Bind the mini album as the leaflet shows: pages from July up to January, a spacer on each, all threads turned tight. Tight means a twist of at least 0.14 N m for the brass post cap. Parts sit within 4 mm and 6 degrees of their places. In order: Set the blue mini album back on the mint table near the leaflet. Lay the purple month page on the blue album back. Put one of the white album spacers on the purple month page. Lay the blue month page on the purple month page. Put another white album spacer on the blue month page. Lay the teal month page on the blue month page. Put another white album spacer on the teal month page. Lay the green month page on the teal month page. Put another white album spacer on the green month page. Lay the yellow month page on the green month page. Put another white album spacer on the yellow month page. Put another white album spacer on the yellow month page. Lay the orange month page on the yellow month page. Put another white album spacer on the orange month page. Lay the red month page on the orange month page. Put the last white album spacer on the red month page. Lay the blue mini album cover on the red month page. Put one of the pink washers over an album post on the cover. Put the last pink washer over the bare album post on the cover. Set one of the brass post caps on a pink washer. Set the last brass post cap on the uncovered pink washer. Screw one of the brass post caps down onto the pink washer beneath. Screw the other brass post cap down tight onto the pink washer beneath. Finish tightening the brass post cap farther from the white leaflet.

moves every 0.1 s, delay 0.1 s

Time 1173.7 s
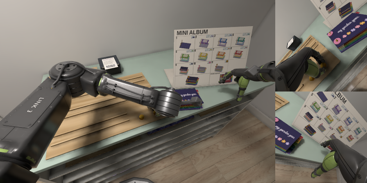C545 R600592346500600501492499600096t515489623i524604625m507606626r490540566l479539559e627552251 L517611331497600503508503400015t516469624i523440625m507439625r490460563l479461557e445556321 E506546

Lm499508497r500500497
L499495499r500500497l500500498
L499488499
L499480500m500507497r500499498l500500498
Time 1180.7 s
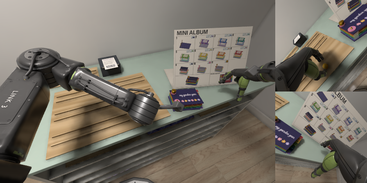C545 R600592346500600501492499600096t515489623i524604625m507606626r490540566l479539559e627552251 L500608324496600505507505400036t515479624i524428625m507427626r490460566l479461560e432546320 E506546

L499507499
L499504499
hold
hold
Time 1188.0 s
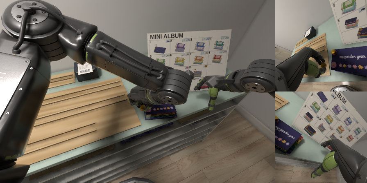C545 R565592335500600501491499600096t515489623i524604625m507606626r490540566l479539559e624551260 L501593324495600503563505422014t516470624i524440625m507441626r490457556l478458550e448520314 E506546

R491499497 B503492500
R492498497 B503494500
R493498497 B503495500
R494499498 B502496500
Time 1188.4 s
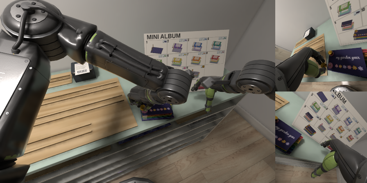C545 R562592333500600500491500600096t515489623i524604625m507606626r490540566l479539559e623551262 L500592324495600503563505422014t516470624i524440625m507441626r490457556l478458550e448520314 E506546

R496499498 B501497500
R498499498 L499499499
hold
hold
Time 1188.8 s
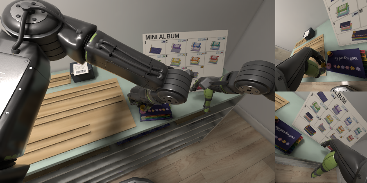C545 R560592333500600500491500600096t515489623i524604625m507606626r490540566l479539559e623551263 L500592324495600503563505422014t516470624i524440625m507441626r490457556l478458550e448520314 E506546

hold
hold
hold
L502503502
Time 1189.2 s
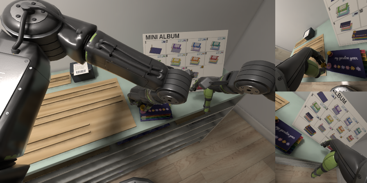C545 R560592333500600500491500600096t515489623i524604625m507606626r490540566l479539559e623551263 L501592324495600503563505422014t516470624i524440625m507441626r490457556l478458550e448520314 E506546

L503506504
L503507503
L501506501
L499504500
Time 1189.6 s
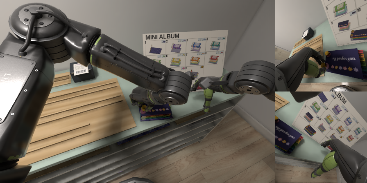C545 R560592333500600500491500600096t515489623i524604625m507606626r490540566l479539559e623551263 L502595326495600502563505422014t516470624i524440625m507441626r490457556l478458550e450522315 E506546

hold
L499499499m499510495
hold
hold
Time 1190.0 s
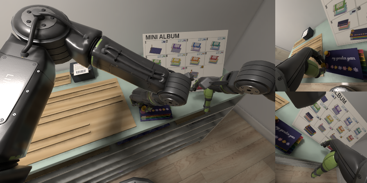C545 R560592333500600500491500600096t515489623i524604625m507606626r490540566l479539559e623551263 L502596326495600503563505422014t516470624i524440625m506441625r490457556l478458550e450523315 E506546

L499500499
L499502499
L499503499
L499503500
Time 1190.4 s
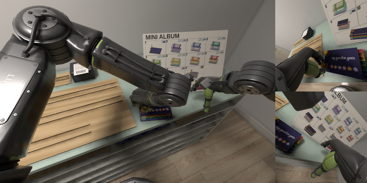C545 R560592333500600500491500600096t515489623i524604625m507606626r490540566l479539559e623551263 L502597326495600503563505422014t516470624i524440625m506441625r490457556l478458550e450523315 E506546

L499503500
L499502499
hold
L499501499
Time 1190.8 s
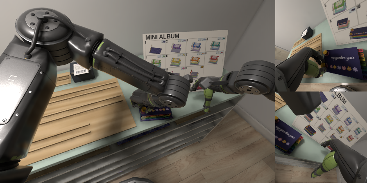C545 R560592333500600500491500600096t515489623i524604625m507606626r490540566l479539559e623551263 L502598326495600503563505422014t516470624i524440625m506442625r490457556l478458550e450524316 E506546

hold
L499499499
hold
hold
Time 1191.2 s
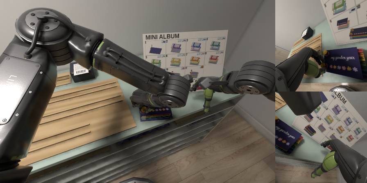C545 R560592333500600500491500600096t515489623i524604625m507606626r490540566l479539559e623551263 L502598326495600503563505422014t516470624i524440625m506442625r490457556l478458550e450524316 E506546

Lt499484495i499505499m500509496
hold
hold
R497499499501497500500t500502500i500498500m500498499
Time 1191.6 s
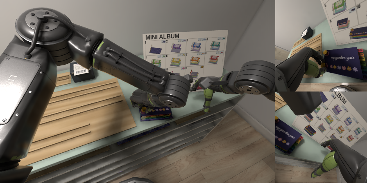C545 R560592333500600500491500600096t515489623i524604625m507606626r490540566l479539559e623551263 L502598326495600503563505422014t516470624i524440625m506441625r490457556l478458550e450524315 E506546

R494499499501494501500t500511501i500488500m500489499
R491499498501491501500t500513501i500489500
R489498498502489501500t500514500m500488500
R486498498502486502500t500505500i500499499m500494500
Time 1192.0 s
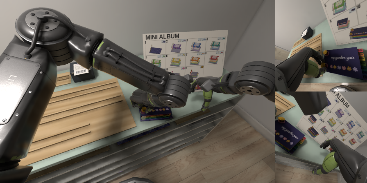C545 R558592333499600502481498598080t515500624i524592626m507596625r490540566l479539559e623552262 L502598326495600503563505422014t516470624i524440625m506441625r490457556l478458550e450524315 E506546

R484499498502484502500t500504500i500496500m500495500
R483499498503482502500t500504500i500498500m500499500
R483499497503482502500t500509500i500497500m500498500r500500499l500500499
R483499497502483502500t500503500l500500501
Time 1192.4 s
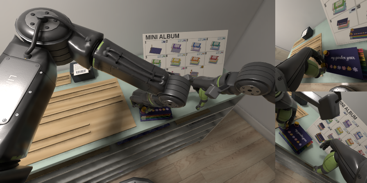C545 R551592332496600505457494590069t515506624i524590625m507590625r490540566l479539559e624553262 L502598326495600503563505422014t516470624i524440625m506441625r490457556l478458550e450524315 E506546

R483499498502482503500t500498500i500498500m500497500r500499500l500500501
R483499498503482503500t500496500r500500501l500500501
R483499498503482502500
R483499498503482502500
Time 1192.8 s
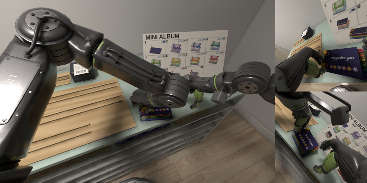C545 R544592332490599507435488575066t515507624i524588625m506588625r490540566l479539560e623554263 L502598326495600503563505422014t516470624i524440625m506441625r490457556l478458550e450524315 E506546

R483499498502482502500e496500509
R484500498502482502500
R485502498503482502500r500500499
R489507498503482503500
